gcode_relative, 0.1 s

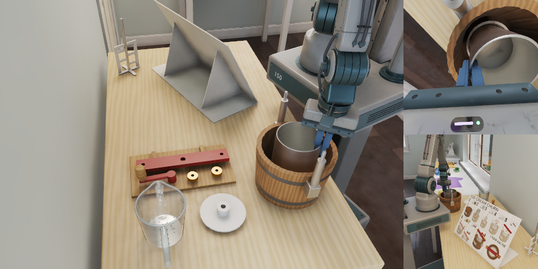R 298 250 147, 0 0 -100, 62 -78 0, 4. Base. Camera 839 640 724, -36 -66 -66, -87 49 0

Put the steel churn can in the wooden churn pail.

G91 G1 X0.0 Y0.0 Z0.0 A0.0 B0.0 C0.0 S0.0
